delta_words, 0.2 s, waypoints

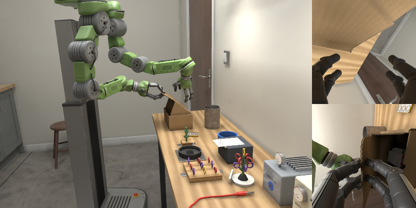R 23 299 1464, 95 29 12, -29 96 -4, 0, tips 18 -6 146, 18 8 146, -18 7 146, -18 -7 146. L 158 342 1594, -6 81 58, -51 -52 68, 96, tips 18 56 147, 18 -56 147, -18 -56 147, -18 56 147. Base. Camera 1315, -1 24 97, 100 5 0

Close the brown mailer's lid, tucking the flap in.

R left 2 down 6 near 1 tipaway 1 tipright 7t500512494i500485493m500484492r500514492 L right 19 down 19 near 39 tipaway 1 ccw 5 tipleft 3 open 1t500500500i500500500m500500500r500500500 B500500500
